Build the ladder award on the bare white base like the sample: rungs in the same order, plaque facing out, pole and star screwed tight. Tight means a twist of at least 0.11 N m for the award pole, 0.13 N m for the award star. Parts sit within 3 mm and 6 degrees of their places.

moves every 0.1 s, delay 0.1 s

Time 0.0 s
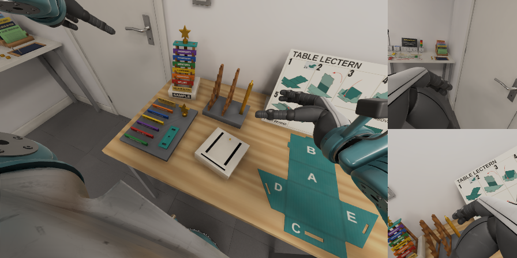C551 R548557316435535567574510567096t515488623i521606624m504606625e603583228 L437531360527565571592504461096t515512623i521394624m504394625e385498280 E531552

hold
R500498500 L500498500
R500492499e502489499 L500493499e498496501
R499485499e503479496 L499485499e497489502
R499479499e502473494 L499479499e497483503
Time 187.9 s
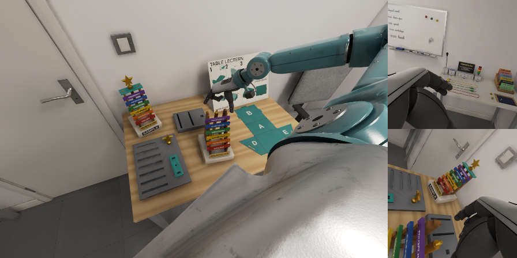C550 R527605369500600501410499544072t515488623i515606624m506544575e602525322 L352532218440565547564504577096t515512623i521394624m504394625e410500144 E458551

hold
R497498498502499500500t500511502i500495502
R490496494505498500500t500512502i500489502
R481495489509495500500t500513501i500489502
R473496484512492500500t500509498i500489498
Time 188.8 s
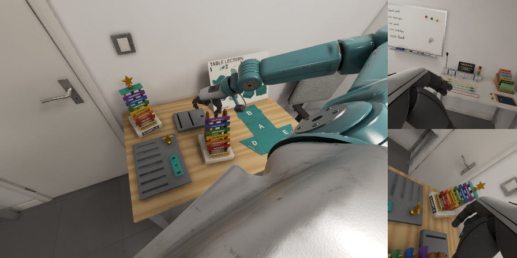C550 R510605360495597522404489525036t516512614i516583616m506544575e599534326 L352532218440565547564504577096t515512623i521394624m504394625e410500144 E458551

R467529473503482503500t500500497i500500497m500500499
R469534474501482502500t500504494i500499501
R473537476498484501500t500511491i500493502m500500498
R477539478496485500500t501516493i502485501m500500497
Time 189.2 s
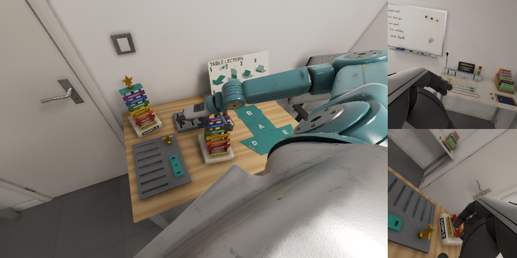C550 R495618349485596522401485499030t516517609i516580614m506544574e592552330 L352532218440565547564504577096t515512623i521394624m504394625e410500144 E458551

R482539481495486500500t500496500i500503497m500500501
R486538484494488499500t500494502i500507500
R488538485493489497500t500498501i500502499m500500499
R488538485493489497500t500495500i500501494m500500501
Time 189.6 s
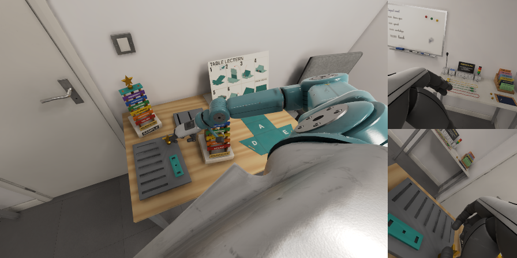C550 R488635340483598511403485482027t516519607i516579615m506543574e583564332 L352532218440565547564504577096t515512623i521394624m504394625e410500144 E458551

R489538486494489497500
R490537487494489498500e475523500
R491532488495491498500
R493523491496493499500
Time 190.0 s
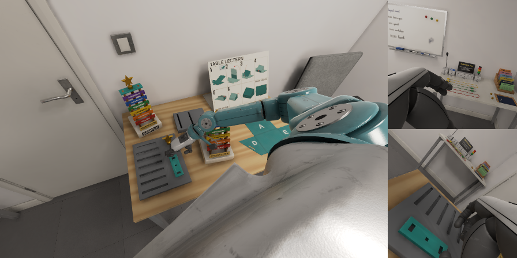C550 R483651334486599499406486468030t516515607i516578608m506543574e573575332 L352532218440565547564504577096t515512623i521394624m504394625e410500144 E458551

R496514494497496499500
R498506497
hold
hold
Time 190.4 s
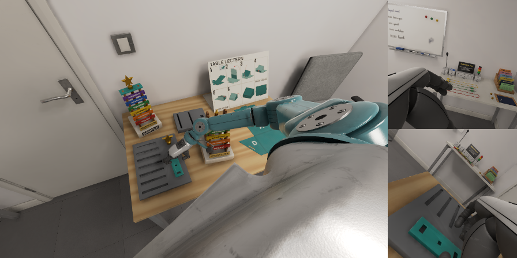C550 R482656331487599495408486463031t516515607i516578608m506543574e570578331 L352532218440565547564504577096t515512623i521394624m504394625e410500144 E458551

hold
R499506500502500498500
R497513500503500495500
R496516499503500494500
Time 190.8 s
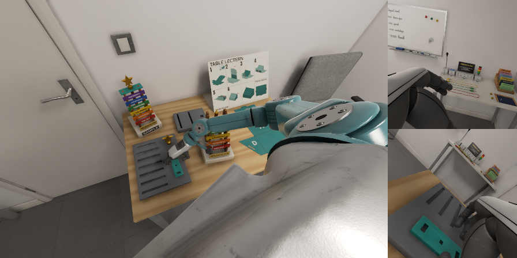C550 R481659331490599497408490463031t516515607i516578608m506543574e568579331 L352532218440565547564504577096t515512623i521394624m504394625e410500144 E458551

R497516499503500494500
R497515499502500494500
R497513500502500495500
hold
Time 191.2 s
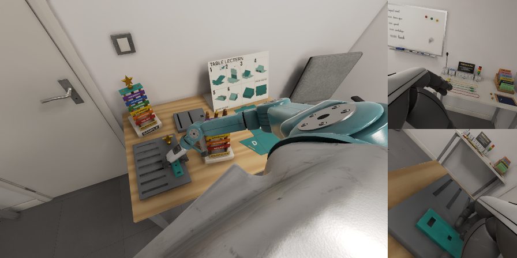C550 R480665331499600500407499463031t516515607i516578608m506543574e562581331 L352532218440565547564504577096t515512623i521394624m504394625e410500144 E458551

R500502499501500499500
hold
Rt500503499i500498499
Rt500505499i500495499
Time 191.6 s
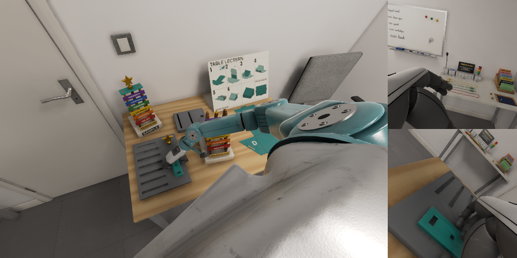C550 R480666331500600501407500463030t516516607i516578608m506543574e562581331 L352532218440565547564504577096t515512623i521394624m504394625e410500144 E458551

Ri500495500
Rt500505500i500495500
Ri501495500
Rt500499500i500499500
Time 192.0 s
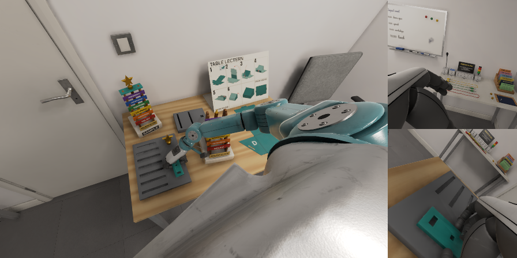C550 R480666331500600501407500463022t516521607i517572608m506543574e562581331 L352532218440565547564504577096t515512623i521394624m504394625e410500144 E458551

Rt500500499i500498499m500500499
Rt500503499i500497499m500500497
hold
Rt501504499i501496499m500500497
Rt501504499i501495499m500500497
Rm500500497
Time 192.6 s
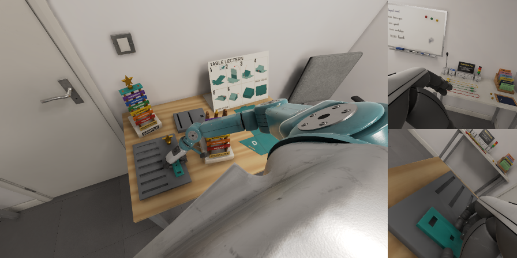C550 R480666331500600501407500463022t516521606i517572607m506544571e562581331 L352532218440565547564504577096t515512623i521394624m504394625e410500144 E458551

Rm500500497
R500499500m500500497
R500491501
R500482502500501501500m500500497
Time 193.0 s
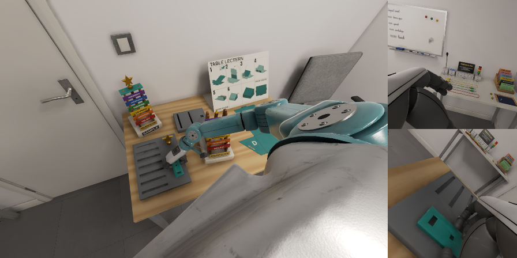C550 R480665331500600501407500463021t517521606i517572608m506544567e563580332 L352532218440565547564504577096t515512623i521394624m504394625e410500144 E458551

R502478506501506503500
R505477510503511505500
R506476512504514506500m500501498
R505476514504516507500
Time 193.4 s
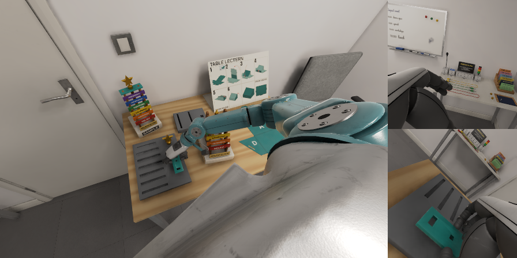C550 R481656334495600505404496473021t517521606i517572608m506544564e571575332 L352532218440565547564504577096t515512623i521394624m504394625e410500144 E458551

R505476515505517508500
R506476515505517508500
R506476515505517508500
R506475516504517508500
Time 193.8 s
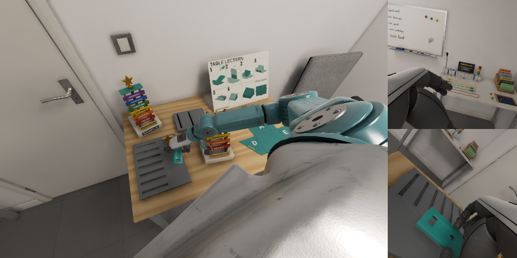C550 R483645341486598514401486497022t517521606i517572608m506545563e581573328 L352532218440565547564504577096t515512623i521394624m504394625e410500144 E458551

R507474517504517508500
R509474517504517507500
R510473518504517507500
R511471520504518507500
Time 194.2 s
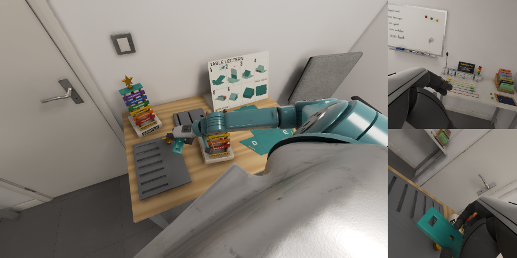C550 R487634348480595524405475520022t517521606i517572608m506545563e589574322 L352532218440565547564504577096t515512623i521394624m504394625e410500144 E458551

R513469522503518506500
R516467523502519505500
R519465525500519505500
R522463526499519504500
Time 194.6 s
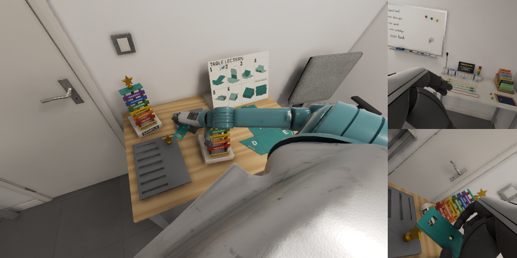C550 R493620358480592533417466544022t517521606i517572608m506545563e594571318 L352532218440565547564504577096t515512623i521394624m504394625e410500144 E458551

R524464525498518503500
R525468522497518502500
R526476517495518501500e509476504
R526483510493518500500
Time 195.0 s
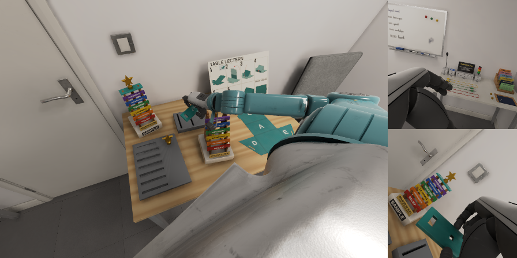C550 R504605368484593534433465566022t517521606i517572608m506545563e599561320 L352532218440564547564504577096t515512623i521394624m504394625e410500144 E458551

R526490504491517499500
R526495501490516498500
R526500498490515498500
R525502496489515498500
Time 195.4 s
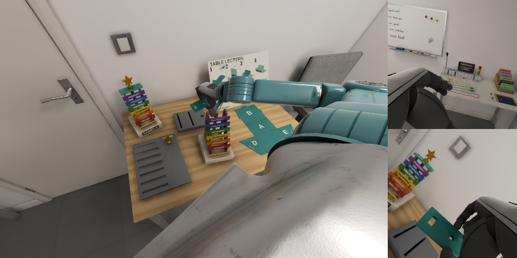C550 R515602369493597524451476584022t517521606i517572608m506545563e602558318 L352532218440565547564504577096t515512623i521394624m504394625e410500144 E458551

R525503495488515498500
R525504496488515497500
R524507502489515497500
R520510508490513498500
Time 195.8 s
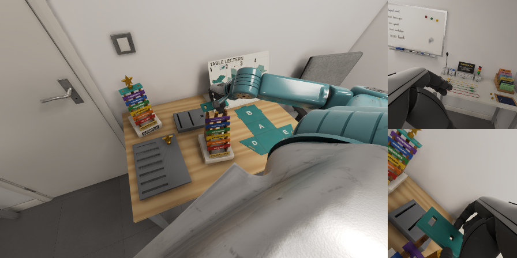C550 R526603367499600507471493595022t517521606i517572608m506545563e603559315 L352532218440564547564504577096t515512623i521394624m504394625e410500144 E458551

R511510513494508499500
R503508514498503499500
R499504510e496490509
R499502505
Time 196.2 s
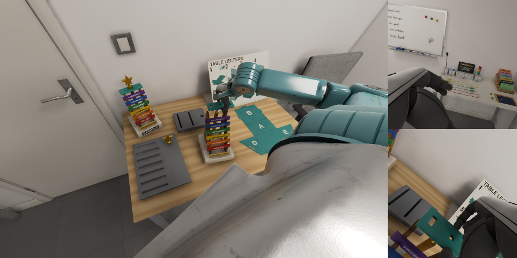C550 R530607372501600500481501598022t517521606i517572608m506545563e602557318 L352532218440565547564504577096t515512623i521394624m504394625e410500144 E458551

R500501502500500500500
hold
hold
R496500495
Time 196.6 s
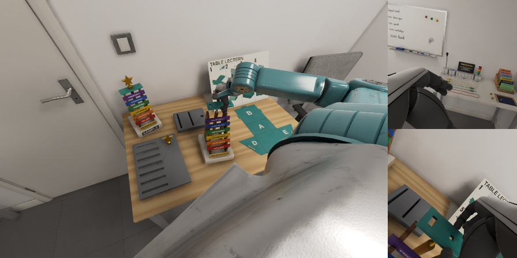C550 R530608373501600500481501598022t517521606i517572608m506545563e602556319 L352532218440565547564504577096t515512623i521394624m504394625e410500144 E458551

R493502491499500501500
R493504490
R495505492499500501500
R496505496
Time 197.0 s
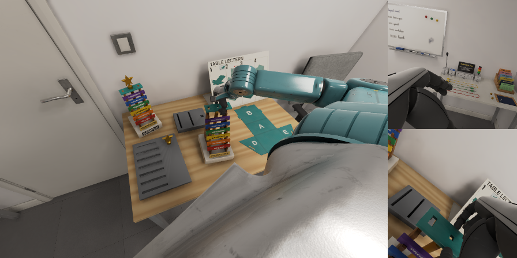C550 R528609369500600499481501598022t517521606i517572608m506545563e601556319 L352532218440565547564504577096t515512623i521394624m504394625e410500144 E458551

R498506499
R500507500
R500507499
R500507500
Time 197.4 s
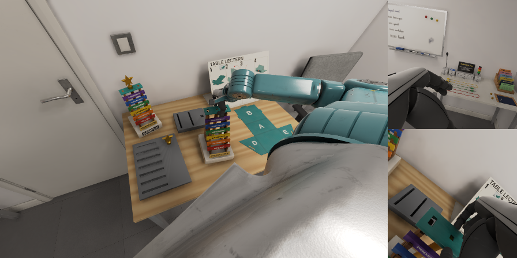C550 R527612368500600498481502598022t517521606i517572608m506545563e601557319 L352532218440565547564504577096t515512623i521394624m504394625e410500144 E458551

R500507500
hold
R500502500
hold
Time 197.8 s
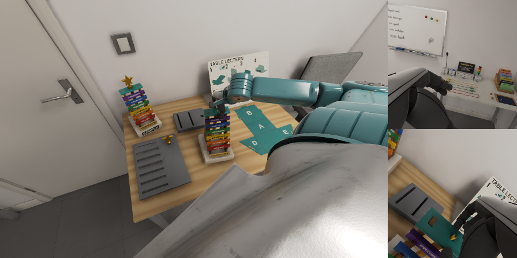C550 R527614368499600498481502598022t517521606i517572608m506545563e601558319 L352532218440565547564504577096t515512623i521394624m504394625e410500144 E458551

R500500500
Rt499503499i500496499
Rt500501500i500499500
Rt500499500i500501500
Rt500498500i500501500
Rt500498500i500502500
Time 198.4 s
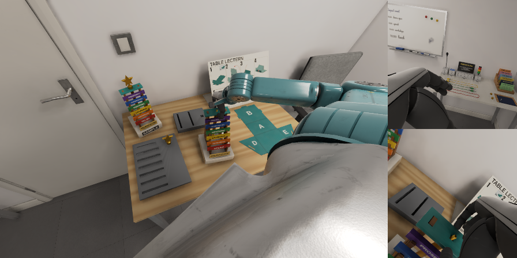C550 R527614369499600498481502598024t517520607i517573608m506545563e601558319 L352532218440565547564504577096t515512623i521394624m504394625e410500144 E458551

Rt499497500i500502500
Rt499496501i499505500m500500502
Rm500499506
Rt500498500
Rm500500506
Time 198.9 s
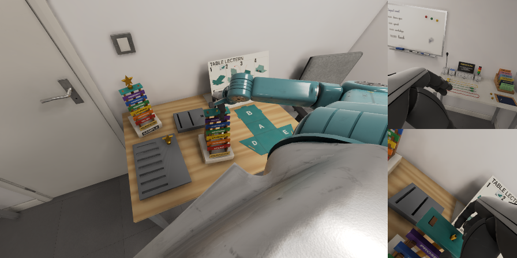C550 R527614368499600498481502598030t516516607i516578608m506544567e601558319 L352532218440565547564504577096t515512623i521394624m504394625e410500144 E458551

Rm500500506
hold
hold
R500492500m500500501
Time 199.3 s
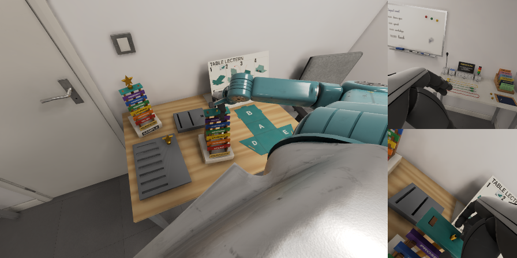C550 R527614368499600498481502598030t516516607i516578608m506544573e601558319 L352532218440565547564504577096t515512623i521394624m504394625e410500144 E458551

R500485500
R500481500
R500480500
R500482500
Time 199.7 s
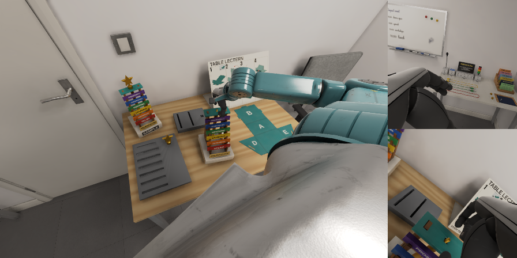C550 R527608368499600498481501598030t516516607i516579608m506544574e601556319 L352532218440565547564504577096t515512623i521394624m504394625e410500144 E458551

R500486500
R500492500e499495502
R500497500
hold
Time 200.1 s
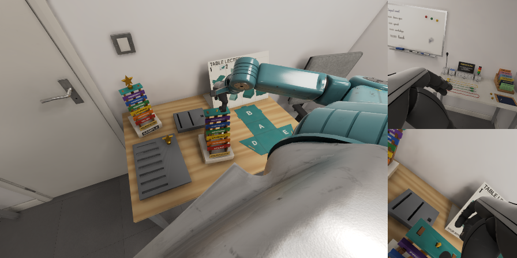C550 R527603368500600498481502598030t516516607i516579608m506544574e601555320 L352532218440564547564504577096t515512623i521394624m504394625e410500144 E458551

hold
Rt500499501i500501502m500500501
Rt501496508i500507510m499501512
Rt502487515i502517516m498510532
Rt499478514i504521513m498538546
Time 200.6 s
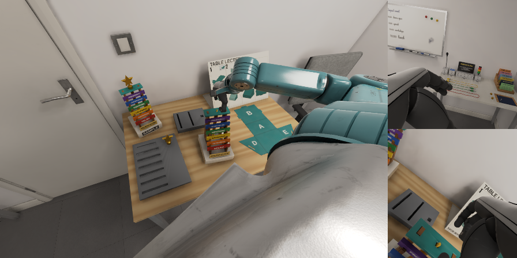C550 R527603368499600498481502598041t517510616i516588619m506544589e601555320 L352532218440565547564504577096t515512623i521394624m504394625e410500144 E458551

Rt499478508i505515506m499559537
Rm500544518
Rt499495500i502504500m500525502
Rt499498499m500512499
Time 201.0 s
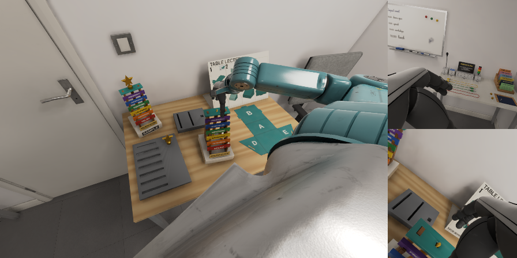C550 R527603368499600498481502598096t516489623i521604625m504599626e601555320 L352532218440565547564504577096t515512623i521394624m504394625e410500144 E458551

hold
Rm500504500
hold
hold
hold
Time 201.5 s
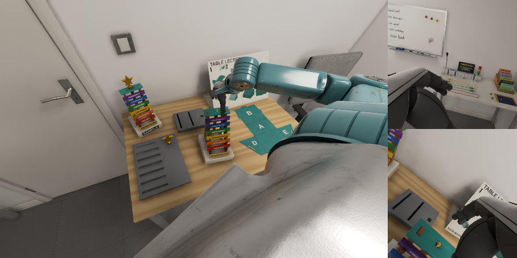C550 R527603368499600498481502598096t515488623i521605625m504606625e601555320 L352532218440565547564504577096t515512623i521394624m504394625e410500144 E458551

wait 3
R490506498503499502500t500506502i500498501m500498500
R480513495507499504500t500513502i500492501m500493500
R474517493510499505500t500517502i500488501m500488500e489514506
R470519492511499506500t500513500i500489500m500488500e485542497
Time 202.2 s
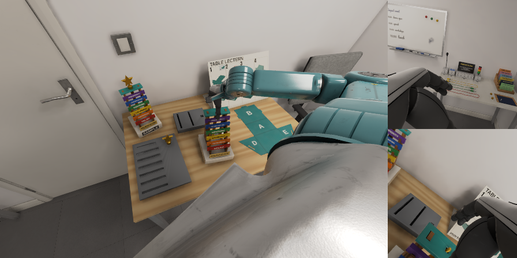C550 R520607367495600507480492598083t515500625i521596626m504599625e599556322 L352532218440565547564504577096t515512623i521394624m504394625e410500144 E458551

R465521491512499507500t500510499i500491499m500488500e479557490
R460525489514499507500t500510500i500490500m500488500e473562484
R455528489515498507500t500513500i500489500m500488500e468560480
R452528490513497507500t500513500i500488500m500488500e464552480
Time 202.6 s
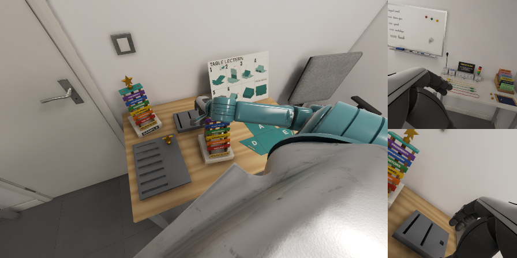C550 R503618364485595526480471594055t515514625i521583626m504584625e588581316 L352532218440565547564504577096t515512623i521394624m504394625e410500144 E458551

R452527493510497506500t500510500i500489500m500488500e462542484
R452526495506496504500t500509500i500488500m500488500
R453527498501496500500t500498500i500498500m500498500
R457530501494496495500t500504499i500496499m500498499
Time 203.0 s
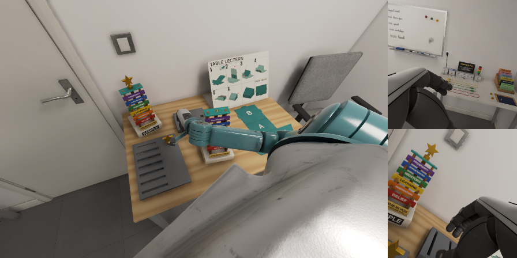C550 R482629362479592533477462590031t515524625i521570626m504571625e570596311 L352532218440565547564504577096t515512623i521394624m504394625e410500144 E458551

R464531502490496491500t500502500i500495500m500496500
R475528503488496490500t500504500i500495500
R484523504488497490500t500503500m500496500
R491517504491498492500t500503499i500498499m500499499
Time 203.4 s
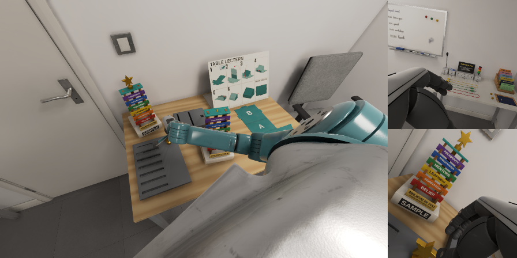C550 R470641363491598517468481593025t515527624i521566625m504567625e554599314 L352532218440565547564504577096t515512623i521394624m504394625e410500144 E458551

R495511502494499494500t499500500i500499500m500499500
Rt500501500i500499500
Rt500504499i500497499m500498500
Rt500500501i501500500m500499500
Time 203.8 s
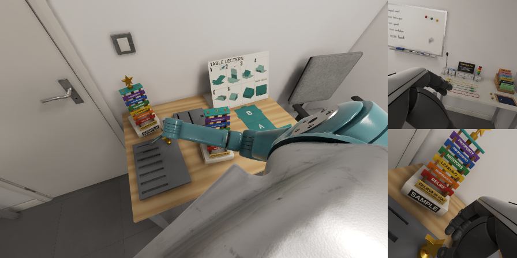C550 R469644363497599512467488593020t515530624i521563625m504566625e551598316 L352532218440565547564504577096t515512623i521394624m504394625e410500144 E458551

Rt500499500i500501500
R500503501499500500500
R499511502495500499500t500504499i500498500m500498500
R499516502492500498500t500501500i500500501m500499500
R499517502492500498500t500502500i500499500
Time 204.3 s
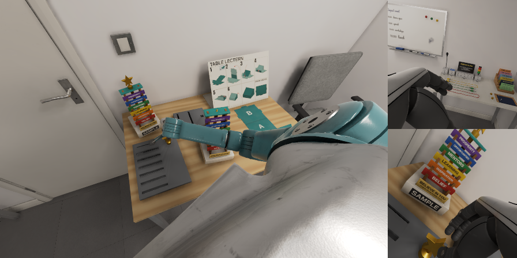C550 R469647364497600507467492594019t515530624i521564625m504565625e549598316 L352532218440565547564504577096t515512623i521394624m504394625e410500144 E458551

R500514502494500498500t500506499i500496499m500498499
R500507501497500499500t500499500i500499500m499500500
Rt500503499i500497499m500498499
R500500500t500497501i500502501m500500501
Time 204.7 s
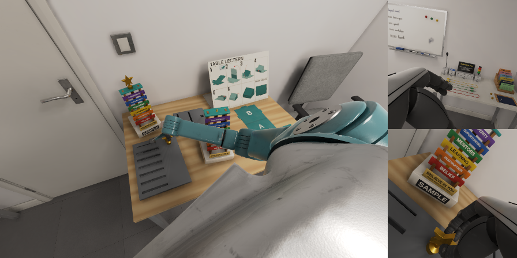C550 R469652364500600500466500594016t515532624i521562625m504564625e547598316 L352532218440565547564504577096t515512623i521394624m504394625e410500144 E458551

Rt500502501i500497501m500497501
Rt500502501i500497501m500496501
Rt500504500i500494500m500495500
Rt500505500i500493500m500494500
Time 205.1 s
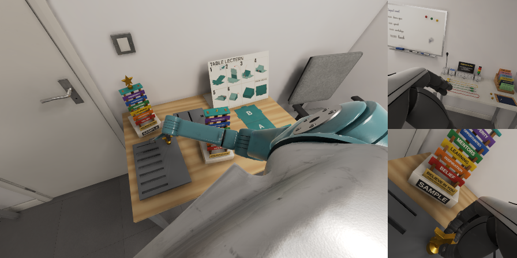C550 R469652364500600500466500594010t515534624i521559626m504559626e547598316 L352532218440565547564504577096t515512623i521394624m504394625e410500144 E458551

Rt500505500i500493500m500494500
Rt500499500i500498499m500494500
Rt500505498i500495497m500499498
Rt501511496i499493497m500498498
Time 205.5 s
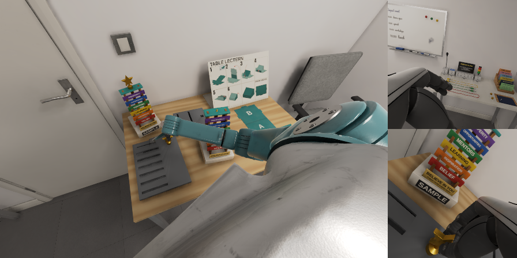C550 R469652364500600500466500594007t515533625i521555626m504555626e547598316 L352532218440565547564504577096t515512623i521394624m504394625e410500144 E458551

Rt501517495i499491497m500498498
Rt501515495
Ri499490496m501496498
hold
